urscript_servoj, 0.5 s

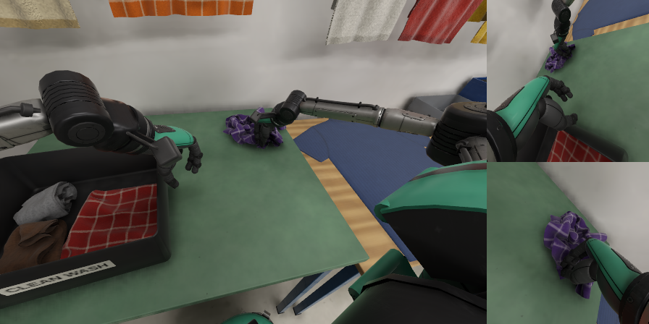R joints 79 76 -87 96 62 -45 38, 551 -410 876, 0 0 -100, 99 -11 0, 0, tips 14 36 126, 23 52 126, 7 49 126, -10 41 57, -22 41 52. L joints 97 27 -87 113 74 -60 30, 409 -94 1005, 1 0 -100, -49 87 0, 36, tips 15 -22 124, 24 -72 126, 6 -72 125, -10 -40 66, -21 -39 59. Torso joints 257. Base. Head -31 39. Camera 120 -44 1314, 59 -41 -70, -52 -85 6
servoj([1.3872, 1.3247, -1.5239, 1.6716, 1.0824, -0.7919, 0.6684]) # right
rq_move(255) # right
set_thumb([0.014, 0.036, 0.126]) # right
set_index([0.023, 0.052, 0.126]) # right
set_middle([0.007, 0.049, 0.126]) # right
set_ring([-0.010, 0.041, 0.057]) # right
set_little([-0.022, 0.041, 0.052]) # right
servoj([1.6928, 0.4729, -1.5135, 1.9669, 1.2923, -1.0485, 0.5149]) # left
rq_move(160) # left
set_thumb([0.015, -0.022, 0.124]) # left
set_index([0.024, -0.072, 0.126]) # left
set_middle([0.006, -0.072, 0.125]) # left
set_ring([-0.010, -0.040, 0.066]) # left
set_little([-0.021, -0.039, 0.059]) # left
set_torso([0.257])
set_base([0.000, 0.000, 0.0000])
set_head([-0.5488, 0.6791])

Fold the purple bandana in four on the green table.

servoj([1.3936, 1.3463, -1.5146, 1.7049, 1.0848, -0.8127, 0.6707]) # right
set_thumb([0.016, 0.050, 0.121]) # right
set_index([0.022, 0.047, 0.124]) # right
set_middle([0.006, 0.042, 0.123]) # right
set_ring([-0.010, 0.043, 0.056]) # right
set_little([-0.021, 0.041, 0.051]) # right
servoj([1.6934, 0.4737, -1.5130, 1.9688, 1.2923, -1.0491, 0.5159]) # left
rq_move(161) # left
set_thumb([0.015, -0.021, 0.124]) # left
set_ring([-0.010, -0.041, 0.066]) # left
set_little([-0.022, -0.039, 0.060]) # left
